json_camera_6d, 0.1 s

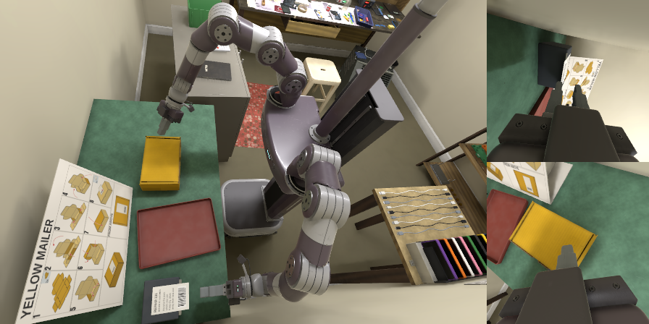R -343 -127 926, -50 78 38, -73 -62 29, 0. L -129 428 725, -99 5 -13, 9 -47 -88, 23. Base. Camera 946, 21 -48 -85
{"right": {"position": [-0.343, -0.127, 0.926], "rotation": [-0.456, 0.132, -0.880, -0.733, -0.616, 0.288], "gripper": 0.000}, "left": {"position": [-0.129, 0.428, 0.725], "rotation": [0.107, 0.879, -0.464, 0.086, -0.473, -0.877], "gripper": 0.023}, "base": [0.000, 0.000, 0.000]}

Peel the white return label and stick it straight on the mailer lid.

{"right": {"position": [-0.343, -0.127, 0.926], "rotation": [-0.456, 0.132, -0.880, -0.734, -0.616, 0.288], "gripper": 0.000}, "left": {"position": [-0.158, 0.438, 0.731], "rotation": [0.117, 0.876, -0.467, 0.139, -0.480, -0.866], "gripper": 0.023}, "base": [0.000, 0.000, 0.001]}
